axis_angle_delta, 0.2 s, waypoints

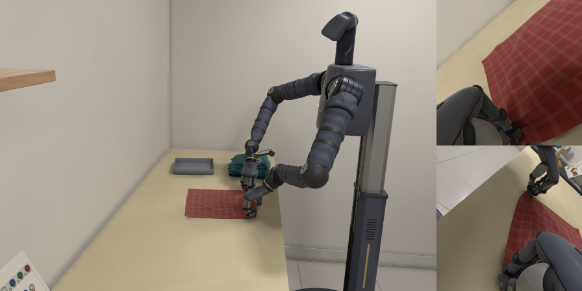R 398 -169 16, 1 3 -100, 1 100 3, 0, tips 14 42 124, 21 48 125, 3 52 126, -13 47 122, -28 50 109. L 390 119 16, 5 1 -100, -99 -9 -5, 0, tips 13 -40 123, 22 -44 123, 3 -51 126, -13 -48 122, -28 -49 110. Base. Camera 357 1784 726, 10 -96 -24, -99 -11 3

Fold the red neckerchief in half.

right position: -0.1 -0.4 -0.3; rotation: -0.46 0.87 -0.19 0.3; gripper: 1.3; thumb: 0.2 -1.6 0.0; index: 0.1 2.2 0.2; middle: 0.0 1.5 0.0; ring: -0.2 2.7 0.2; little: -0.1 2.1 0.1
left position: -0.5 0.0 -0.3; rotation: -0.30 0.95 -0.01 0.5; gripper: 1.9; thumb: 0.3 1.7 0.1; index: 0.1 -2.8 0.4; middle: 0.0 -2.1 0.0; ring: -0.2 -2.6 0.1; little: -0.1 -2.4 0.1
base: 0.0 0.0 0.0
